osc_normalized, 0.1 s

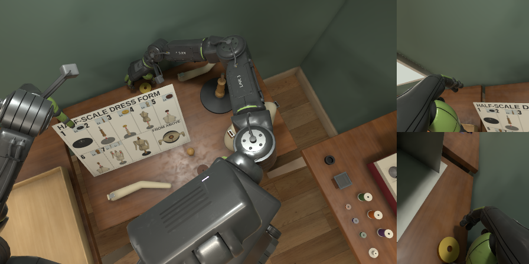R 566 -273 64, -1 1 -100, 66 75 0, 69, tips 15 5 124, 23 88 125, 6 89 125, -10 40 66, -22 39 59. L 492 8 491, 0 0 -100, -100 0 0, 96, tips 15 12 123, 23 -106 124, 6 -106 125, -10 -40 66, -21 -39 59. Base. Camera 69 -40 1109, 17 -19 -97, -79 -61 -1

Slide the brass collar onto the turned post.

[0.000, 0.000, 0.000, 0.000, 0.000, 0.000, -0.43, 0.000, 0.000, 0.000, 0.000, 0.000, 0.000, 0.000, 0.000, 0.000, 0.000, 0.000, 0.000, 0.000, 0.000, 0.000, -0.001, -0.002, 0.000, 0.000, 0.000, 0.000, -1.00, 0.000, 0.000, 0.000, 0.000, 0.000, 0.000, 0.000, 0.000, 0.000, 0.000, 0.000, 0.000, 0.000, 0.000, 0.000, 0.000, 0.000, 0.000]
